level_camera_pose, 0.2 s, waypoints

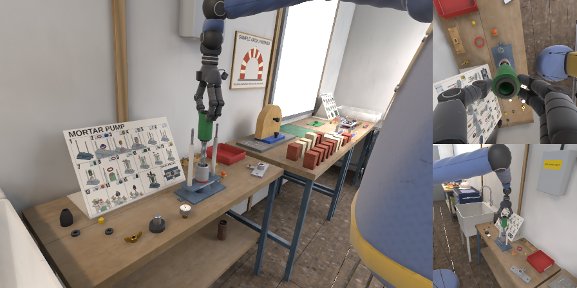R -21 195 908, 1 100 -1, 57 -1 -82, 45, tips 0 -34 176, 15 33 178, -15 34 178. Base. Camera 528, 3 33 94, 100 -9 0
R495549477501600499557499418045t500500500i500500500m500500500 B500500500

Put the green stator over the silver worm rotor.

R495552477500600499557499418030t500520494i500484496m500484496
